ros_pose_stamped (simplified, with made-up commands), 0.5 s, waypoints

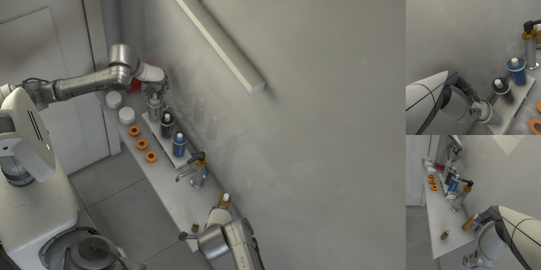R 464 -208 182, 0 0 -100, 76 65 0, 60, tips 12 13 134, 26 88 135, 7 89 135, -11 43 71. L 554 313 187, -1 0 -100, -94 34 1, 11, tips 16 -35 134, 25 -62 136, 7 -62 136, -11 -45 64. Base. Camera 81 -546 1600, 33 39 -86, 85 -53 8
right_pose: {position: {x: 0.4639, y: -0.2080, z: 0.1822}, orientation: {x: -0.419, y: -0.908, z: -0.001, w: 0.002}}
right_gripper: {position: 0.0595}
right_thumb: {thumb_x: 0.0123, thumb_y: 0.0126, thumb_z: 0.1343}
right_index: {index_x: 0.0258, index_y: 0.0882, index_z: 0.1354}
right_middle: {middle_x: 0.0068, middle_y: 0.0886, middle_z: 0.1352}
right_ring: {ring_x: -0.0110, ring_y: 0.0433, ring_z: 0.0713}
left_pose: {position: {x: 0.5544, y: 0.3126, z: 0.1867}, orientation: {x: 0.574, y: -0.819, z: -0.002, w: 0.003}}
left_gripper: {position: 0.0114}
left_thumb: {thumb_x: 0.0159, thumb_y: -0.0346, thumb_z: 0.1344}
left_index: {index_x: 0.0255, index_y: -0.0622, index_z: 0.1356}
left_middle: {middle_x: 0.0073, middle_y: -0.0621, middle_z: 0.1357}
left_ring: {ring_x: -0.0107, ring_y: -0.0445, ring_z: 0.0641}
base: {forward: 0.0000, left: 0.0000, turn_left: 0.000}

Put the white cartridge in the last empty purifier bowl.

right_pose: {position: {x: 0.4638, y: -0.2088, z: 0.1819}, orientation: {x: -0.419, y: -0.908, z: -0.001, w: 0.002}}
right_gripper: {position: 0.0599}
right_thumb: {thumb_x: 0.0122, thumb_y: 0.0123, thumb_z: 0.1339}
right_index: {index_x: 0.0258, index_y: 0.0883, index_z: 0.1354}
right_middle: {middle_x: 0.0068, middle_y: 0.0890, middle_z: 0.1351}
right_ring: {ring_x: -0.0110, ring_y: 0.0432, ring_z: 0.0714}
left_pose: {position: {x: 0.5543, y: 0.3124, z: 0.1683}, orientation: {x: 0.574, y: -0.819, z: -0.001, w: 0.001}}
left_gripper: {position: 0.0000}
left_thumb: {thumb_x: 0.0169, thumb_y: -0.0376, thumb_z: 0.1334}
left_index: {index_x: 0.0255, index_y: -0.0611, index_z: 0.1346}
left_middle: {middle_x: 0.0071, middle_y: -0.0591, middle_z: 0.1344}
left_ring: {ring_x: -0.0107, ring_y: -0.0446, ring_z: 0.0640}
base: {forward: 0.0000, left: 0.0006, turn_left: 0.000}
